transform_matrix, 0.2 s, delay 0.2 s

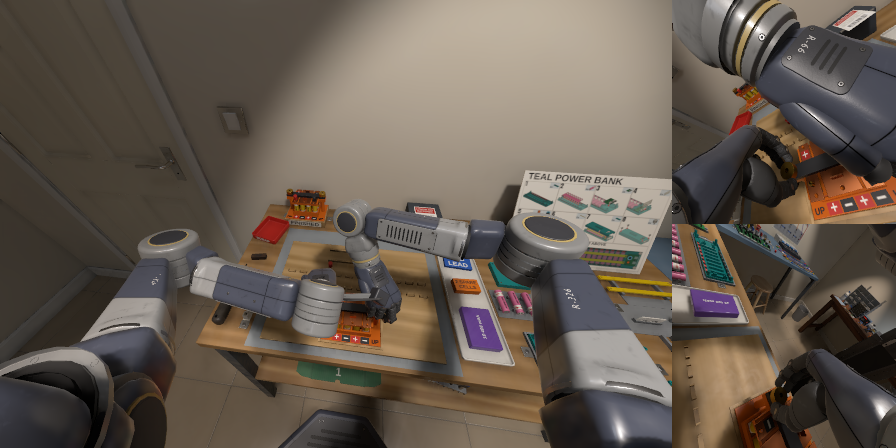R 378 -62 948, 0 0 -100, -79 -61 0, 20, tips 15 29 125, 24 64 125, 6 64 126, -10 40 66, -21 39 59. L 377 64 946, 0 0 -100, -98 -21 0, 20, tips 15 -29 125, 24 -64 126, 6 -64 126, -10 -40 67, -21 -39 59. Base. Camera 116 11 1463, 72 9 -69, 13 -99 0
right matrix: 0.612 -0.791 0.000 0.378 -0.791 -0.612 0.000 -0.062 0.000 0.000 -1.000 0.948; gripper: 0.020; thumb: 0.015 0.029 0.125; index: 0.024 0.064 0.125; middle: 0.006 0.064 0.126; ring: -0.010 0.040 0.066; little: -0.021 0.039 0.059
left matrix: 0.207 -0.978 0.001 0.377 -0.978 -0.207 0.002 0.064 -0.002 -0.001 -1.000 0.946; gripper: 0.020; thumb: 0.015 -0.029 0.125; index: 0.024 -0.064 0.126; middle: 0.006 -0.064 0.126; ring: -0.010 -0.040 0.067; little: -0.021 -0.039 0.059
base: 0.000 0.000 0.000

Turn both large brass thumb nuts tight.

right matrix: 0.212 -0.977 -0.001 0.377 -0.977 -0.212 -0.001 -0.062 0.001 0.001 -1.000 0.947; gripper: 0.002; thumb: 0.016 0.044 0.120; index: 0.023 0.058 0.123; middle: 0.006 0.058 0.122; ring: -0.010 0.040 0.062; little: -0.020 0.039 0.056
left matrix: -0.222 -0.975 0.000 0.377 -0.975 0.222 0.002 0.065 -0.002 0.001 -1.000 0.946; gripper: 0.016; thumb: 0.015 -0.032 0.124; index: 0.024 -0.062 0.125; middle: 0.007 -0.062 0.125; ring: -0.010 -0.040 0.066
